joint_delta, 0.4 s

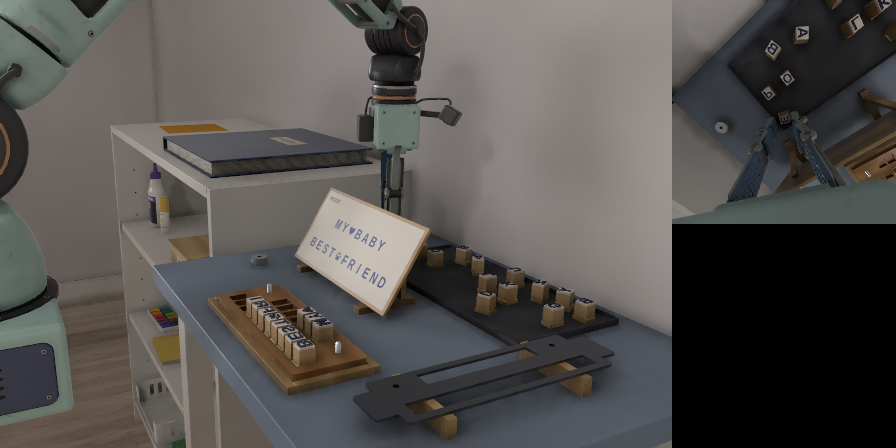R joints -13 40 5 82 -4 58 41, 581 159 61, 0 0 -100, -38 -92 0, 25. Torso joints 270. Base. Camera 59 -674 333, 44 86 -26, 89 -46 0

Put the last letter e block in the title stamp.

R509512512508488480508500 B500500500
